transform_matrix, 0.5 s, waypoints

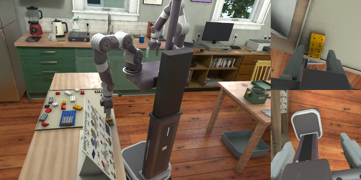R 302 -172 304, 0 0 -100, 0 -100 0, 94. L -2 405 67, 1 1 -100, 98 -19 0, 46. Base. Camera -953 863 866, 71 -50 -50, -54 -84 8
right matrix: 1.000 0.000 -0.001 0.302 0.000 -1.000 0.000 -0.172 -0.001 0.000 -1.000 0.304; gripper: 0.094
left matrix: 0.187 0.982 0.006 -0.002 0.982 -0.187 0.008 0.405 0.009 0.005 -1.000 0.067; gripper: 0.046
base: 0.000 0.000 0.000

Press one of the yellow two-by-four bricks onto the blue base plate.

right matrix: 1.000 0.000 -0.001 0.303 0.000 -1.000 0.000 -0.171 -0.001 0.000 -1.000 0.303
left matrix: 0.186 0.982 -0.002 -0.005 0.982 -0.186 0.006 0.403 0.006 -0.003 -1.000 0.055
